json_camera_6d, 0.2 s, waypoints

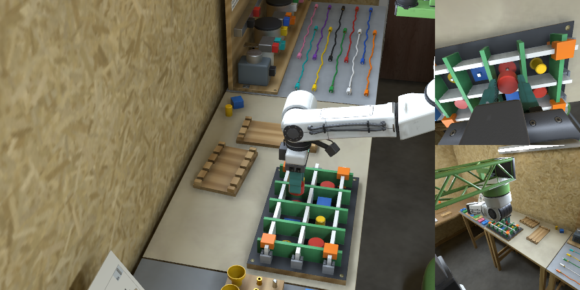R 205 97 1531, 4 81 58, 26 -57 78, 38. Base. Camera 1081, -4 -81 -59
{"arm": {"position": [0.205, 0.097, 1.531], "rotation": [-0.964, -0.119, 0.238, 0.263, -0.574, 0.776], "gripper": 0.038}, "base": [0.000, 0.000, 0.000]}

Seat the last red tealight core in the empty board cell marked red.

{"arm": {"position": [0.205, 0.104, 1.536], "rotation": [-0.964, -0.119, 0.239, 0.263, -0.574, 0.776], "gripper": 0.000}, "base": [0.000, 0.000, 0.000]}
